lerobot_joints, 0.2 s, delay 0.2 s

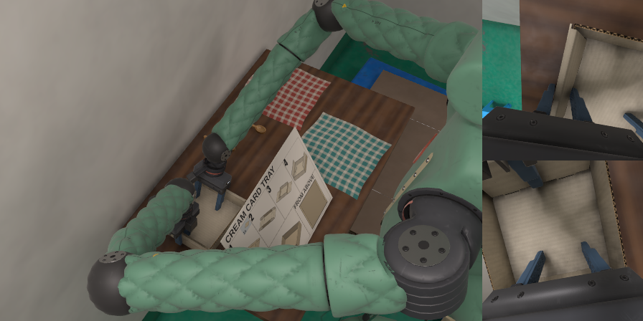R joints 71 30 -116 91 75 -38 -18, 702 -44 17, 3 31 -95, 100 -9 0, 70. L joints 75 27 -121 92 70 -58 71, 698 104 25, 0 8 -100, -8 -99 -8, 30. Torso joints 935. Base. Camera 136 738 1534, 29 -51 -81, -87 -49 -1
{"right_j1.pos": 71.2, "right_j2.pos": 29.7, "right_j3.pos": -116.5, "right_j4.pos": 90.9, "right_j5.pos": 75.4, "right_j6.pos": -38.4, "right_j7.pos": -17.6, "right_grip.pos": 64, "left_j1.pos": 75.5, "left_j2.pos": 27.1, "left_j3.pos": -121.0, "left_j4.pos": 91.9, "left_j5.pos": 70.3, "left_j6.pos": -58.2, "left_j7.pos": 70.7, "left_grip.pos": 27, "t1.pos": 934.6, "forward.pos": 0.0, "left.pos": 0.0, "turn_left.pos": 0.0}

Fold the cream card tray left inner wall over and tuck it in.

{"right_j1.pos": 70.8, "right_j2.pos": 29.5, "right_j3.pos": -116.6, "right_j4.pos": 90.3, "right_j5.pos": 74.9, "right_j6.pos": -38.1, "right_j7.pos": -17.3, "right_grip.pos": 64, "left_j1.pos": 75.5, "left_j2.pos": 25.5, "left_j3.pos": -121.8, "left_j4.pos": 90.9, "left_j5.pos": 69.5, "left_j6.pos": -60.5, "left_j7.pos": 72.1, "left_grip.pos": 27, "t1.pos": 933.8, "forward.pos": 0.0, "left.pos": 0.0, "turn_left.pos": 0.0}
